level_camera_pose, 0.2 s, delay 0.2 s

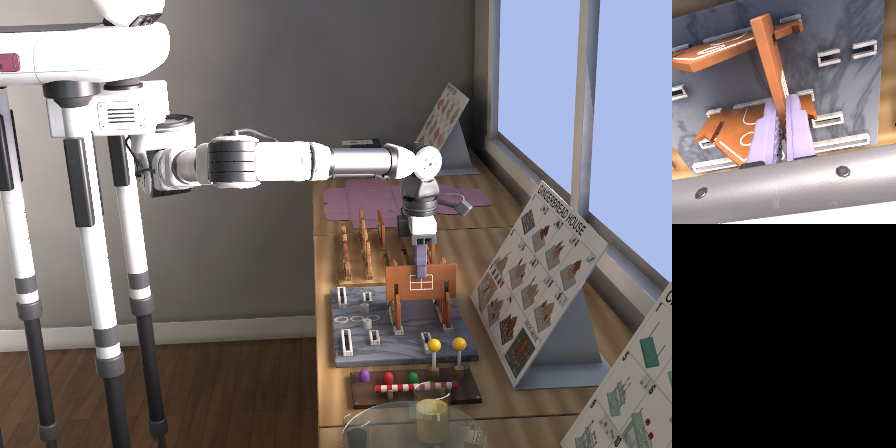R 145 593 1563, 0 100 0, 3 0 -100, 6. Base. Camera 1529, -1 30 95, 100 4 0
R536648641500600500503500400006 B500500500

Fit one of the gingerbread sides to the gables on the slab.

R537655641500600500503500400003
